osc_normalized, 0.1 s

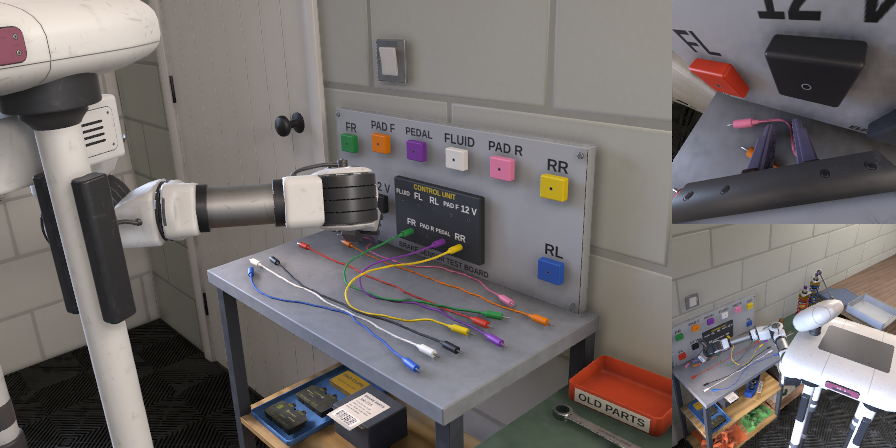R 892 -72 16, 70 11 -71, 16 -99 0, 24. Camera -344 -784 572, 79 51 -34, 52 -85 -7

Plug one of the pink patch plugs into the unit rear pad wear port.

[-0.015, 0.005, 0.003, 0.000, 0.000, 0.000, 0.57]
